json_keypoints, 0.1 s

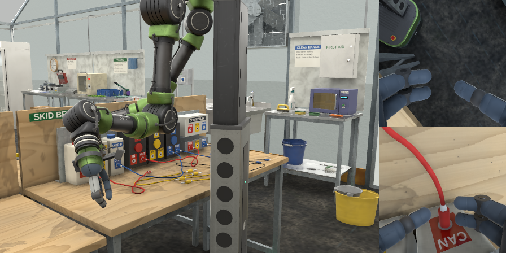R 563 -26 60, 22 23 -95, 38 88 30, 28, tips 0 -23 129, 12 22 131, -12 22 131. L 98 622 203, -24 -11 -97, -42 91 0, 27, tips 0 23 130, 12 -22 131, -12 -21 131. Base. Camera -368 1404 546, 29 -95 -16, -96 -29 0
{"right": {"points": [537.1, -54.4, 174.0, 554.3, -47.2, 53.1, 572.1, -5.5, 67.5], "thumb": [0.0, -22.9, 129.3], "index": [11.5, 21.7, 130.5], "middle": [-11.5, 21.8, 130.6]}, "left": {"points": [126.3, 634.9, 318.9, 88.0, 642.9, 203.1, 107.7, 600.2, 203.1], "thumb": [0.0, 22.6, 129.8], "index": [11.5, -21.8, 130.8], "middle": [-11.5, -21.3, 130.9]}, "base": [0.0, 0.0, 0.000]}

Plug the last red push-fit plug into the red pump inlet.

{"right": {"points": [489.6, -55.0, 209.2, 510.4, -48.2, 88.8, 530.7, -8.3, 103.9], "thumb": [0.0, -22.7, 129.3], "index": [11.5, 21.5, 130.8], "middle": [-11.5, 21.5, 130.5]}, "left": {"points": [125.9, 634.6, 319.1, 87.6, 642.8, 203.3, 107.4, 599.9, 203.3], "thumb": [0.0, 22.5, 130.0], "index": [11.5, -22.1, 130.4], "middle": [-11.5, -21.4, 131.2]}, "base": [0.0, -0.1, 0.000]}
